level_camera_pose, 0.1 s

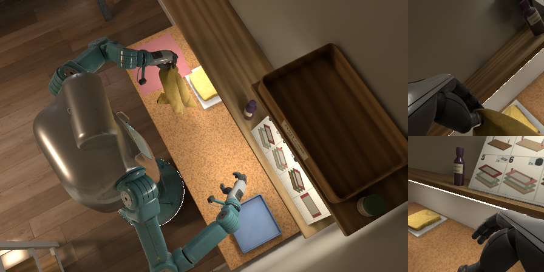R 96 1387 251, -29 81 50, 79 -9 61, 52, tips 15 13 124, 21 80 126, 4 80 125. L -144 1257 702, 23 97 12, -85 26 -45, 0, tips 10 -45 122, 21 -53 125, 4 -58 125. Base. Camera 1698, -1 95 30, 100 1 0
R524847313471581550579491561052t500500500i500500500m500500500 L464814425523597512415526455000t500500500i500500500m500500500 B500500500

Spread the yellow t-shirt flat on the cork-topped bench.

R524847313471582550579491561052m500500501 L464816425t508478490i499518491m500511495
